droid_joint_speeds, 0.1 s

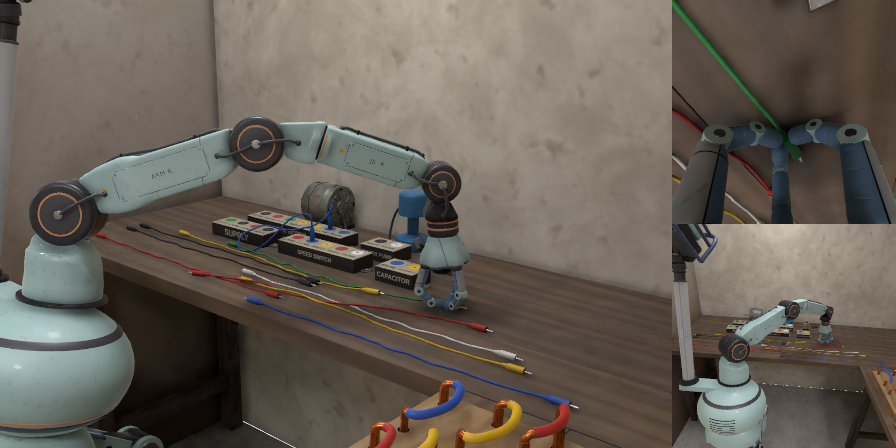R joints 48 57 43 5 67 2, 441 -533 -1, 1 -10 -99, 62 -78 9, 7, tips 0 -10 130, 12 7 132, -9 0 131. Torso joints 134. Base. Camera -760 -1315 560, 72 64 -26, 66 -75 -1

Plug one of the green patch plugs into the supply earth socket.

[0.00, 0.00, 0.00, 0.00, 0.00, 0.00, 1.00, 0.000, 0.000, 0.000, -0.014, -0.011, -0.002, 0.000, 0.000, 0.000, 0.000, 0.000, 0.000, 0.00]
